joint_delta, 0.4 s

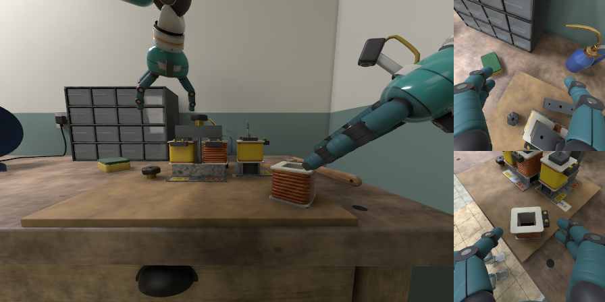R joints 61 29 -10 128 68 -96 86, 445 -10 85, 22 72 -66, 96 -29 1, 88, tips 0 -53 146, 12 52 147, -12 52 147. L joints 152 84 -115 120 -107 93 15, 531 361 197, 48 53 -70, 73 -69 -2, 117, tips 0 68 146, 12 -66 147, -12 -66 147. Torso joints 407. Base. Camera 184 35 117, 92 38 -12, 38 -92 0

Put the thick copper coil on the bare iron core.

R486478459478453533481499t500501500i500499500m500499500 L500500500500500500500501t500500500i500500500m500500500 B500500500
